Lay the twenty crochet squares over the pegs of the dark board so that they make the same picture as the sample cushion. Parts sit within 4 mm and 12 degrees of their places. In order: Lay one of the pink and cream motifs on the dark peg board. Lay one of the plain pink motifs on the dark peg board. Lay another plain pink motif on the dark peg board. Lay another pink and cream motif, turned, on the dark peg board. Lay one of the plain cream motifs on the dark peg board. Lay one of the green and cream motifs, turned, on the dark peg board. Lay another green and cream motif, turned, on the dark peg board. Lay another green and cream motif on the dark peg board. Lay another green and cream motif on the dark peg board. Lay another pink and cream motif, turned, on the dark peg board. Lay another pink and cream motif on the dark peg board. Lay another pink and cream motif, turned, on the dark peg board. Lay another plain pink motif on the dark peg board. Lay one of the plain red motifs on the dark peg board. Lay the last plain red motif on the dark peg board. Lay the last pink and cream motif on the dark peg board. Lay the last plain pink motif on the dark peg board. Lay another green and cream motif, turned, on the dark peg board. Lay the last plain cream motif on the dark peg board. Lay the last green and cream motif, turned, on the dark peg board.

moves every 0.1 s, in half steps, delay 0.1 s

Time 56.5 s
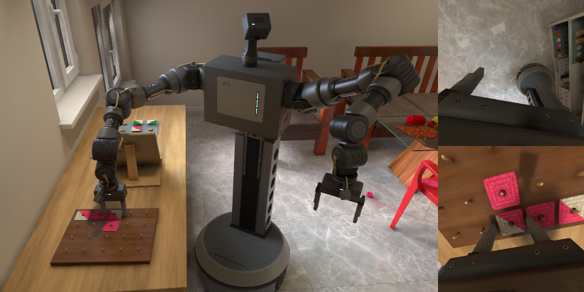C533 R399738502500600501400500496064e401645557 L592690451500600500412500547110e630590490

R498474501
R488464503
R472464508
R446468515
R425474523
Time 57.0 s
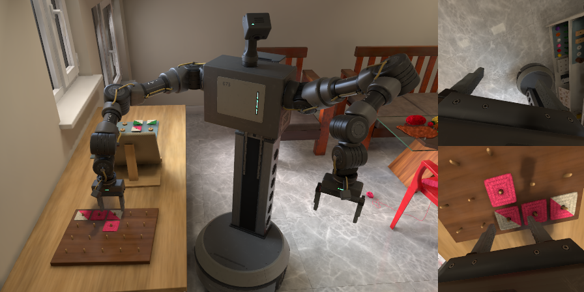C533 R396732502500600500400500496068e399641559 L592690451500600500412500547110e630590490

R402480535502498499500
R390486547
R386492559
R391498570e474494537
R401500583
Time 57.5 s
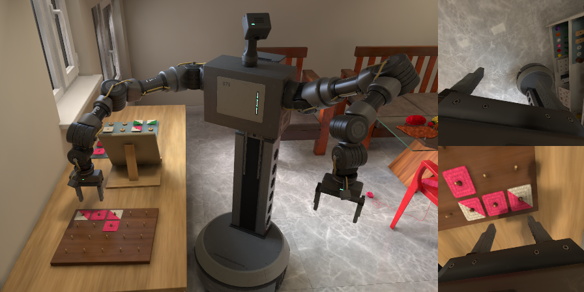C533 R372728512500600501400501495068e394639565 L592690451500600500412500547110e630590490

R410498594498498501500
R425498606
R435500616
R454500623
R468500626
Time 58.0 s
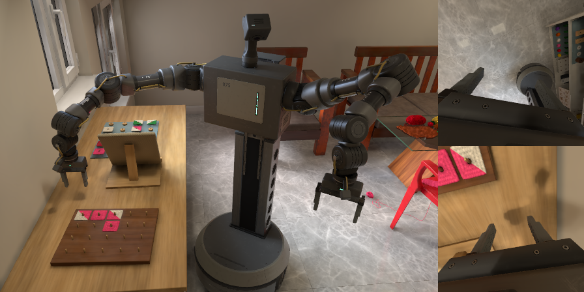C533 R351727536500600500400500494068e384637583 L592690451500600500412500547110e630590491

R484500630e468486631
R494500631e478486631
R506500631
R513500631
R519498629
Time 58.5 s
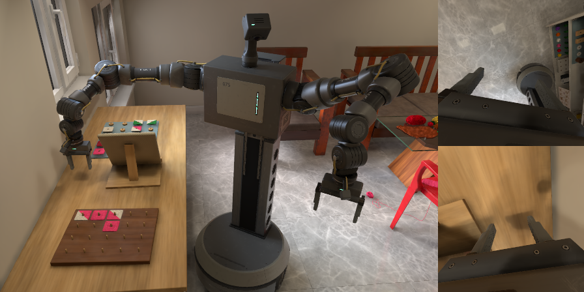C533 R346728568500600500400500494068e377635616 L592690451500600500412500547110e630590490

R524500629502498499500
R524500626
R524500629
R519500629
R517500629
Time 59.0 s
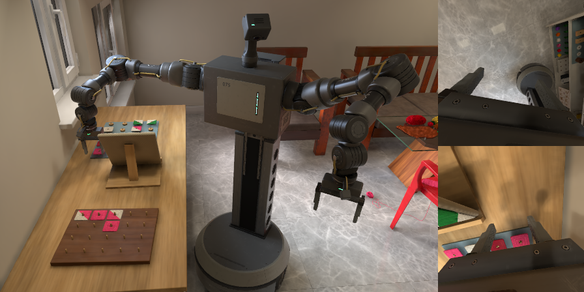C533 R351727600500600500400500493068e381638649 L592690451500600500412500547110e630590490

R510500630
R506502631e551504593
R500502632e550482580
R494500631500498500500e545464564 Le499498498
R487498631e542458552
